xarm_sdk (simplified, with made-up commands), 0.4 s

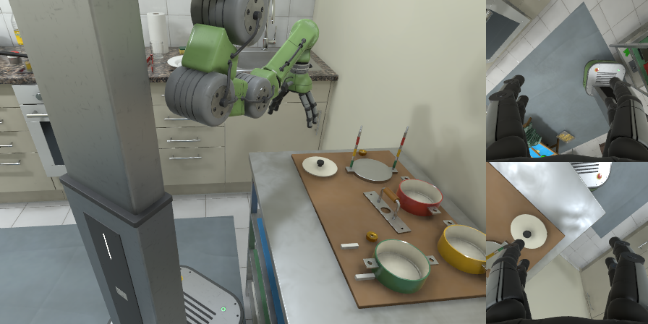R 444 -195 174, 0 1 -100, 5 100 1, 126, tips 18 -74 147, 18 74 147, -18 74 147, -18 -74 147. L 324 477 196, 0 0 -100, 0 -100 0, 126, tips 18 74 147, 18 -74 147, -18 -74 147, -18 74 147. Base. Camera -460 -579 629, 70 44 -56, 55 -83 3
right.set_servo_cartesian([444.2, -195.2, 173.5, 179.2, 0.0, 177.1])
right.set_gripper_position(850)
right.move_thumb(18.4, -73.8, 146.7)
right.move_index(18.4, 73.7, 146.7)
right.move_middle(-18.4, 73.7, 146.7)
right.move_ring(-18.4, -73.7, 146.7)
left.set_servo_cartesian([324.0, 476.7, 196.4, 179.9, 0.1, 0.0])
left.set_gripper_position(850)
left.move_thumb(18.4, 74.0, 146.6)
left.move_index(18.4, -74.1, 146.5)
left.move_middle(-18.4, -74.1, 146.5)
left.move_ring(-18.4, 74.1, 146.5)
base.move(0.0, 0.0, 0.0)

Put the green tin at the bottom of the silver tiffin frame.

right.set_servo_cartesian([438.0, -311.9, 164.2, 180.0, -0.1, 175.9])
right.move_index(18.4, 73.6, 146.7)
right.move_middle(-18.4, 73.6, 146.7)
left.set_servo_cartesian([324.5, 476.9, 196.5, 180.1, 0.0, 0.0])
base.move(0.0, 0.1, 0.0)
